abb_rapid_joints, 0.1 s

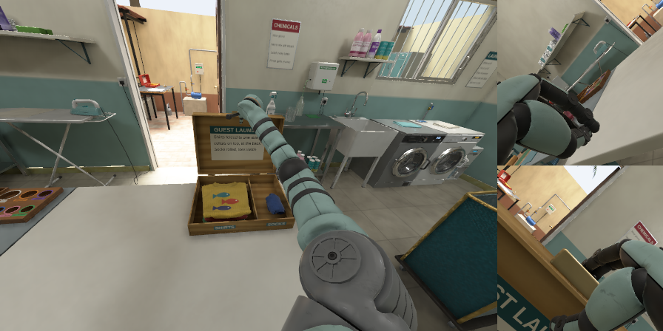R joints 58 63 -4 58 34 -64 48, 643 -650 1200, 45 -37 -81, 62 -53 58, 47, tips 13 12 105, 18 72 106, 4 72 105. L joints -10 61 -25 138 -11 -48 85, 384 249 914, 56 -10 -82, -81 15 -57, 0, tips 11 -41 100, 21 -40 103, 2 -39 105. Torso joints 277. Base. Head -49 29. Camera 101 -69 1427, 53 -66 -53, -75 -66 7
T_ROB_R: MoveAbsJ [57.9,62.6,-3.7,57.8,34.5,-63.9,47.5], vmax, fine, tool0;
T_ROB_R: g_MoveTo 47.3;
T_ROB_R: Set_thumb [12.9,12.0,104.7];
T_ROB_R: Set_index [17.5,71.9,105.6];
T_ROB_R: Set_middle [3.6,71.9,105.2];
T_ROB_L: MoveAbsJ [-9.5,61.0,-25.3,138.3,-10.9,-48.3,85.3], vmax, fine, tool0;
T_ROB_L: g_MoveTo 0.0;
T_ROB_L: Set_thumb [11.5,-40.8,100.3];
T_ROB_L: Set_index [20.7,-40.1,103.4];
T_ROB_L: Set_middle [2.5,-39.3,104.9];
Set_torso [277.1];
Set_base [0.0,0.0,0.0];
Set_head [-48.8,28.5];

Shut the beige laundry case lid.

T_ROB_R: MoveAbsJ [56.6,63.2,-2.0,61.9,37.8,-70.2,48.8], vmax, fine, tool0;
T_ROB_R: g_MoveTo 44.6;
T_ROB_R: Set_thumb [13.0,12.9,104.7];
T_ROB_R: Set_index [17.5,70.4,105.6];
T_ROB_R: Set_middle [3.5,71.6,105.2];
T_ROB_L: Set_thumb [6.4,-36.7,101.0];
T_ROB_L: Set_index [21.1,-39.5,103.0];
T_ROB_L: Set_middle [1.9,-41.2,105.8];
Set_head [-48.6,28.6];
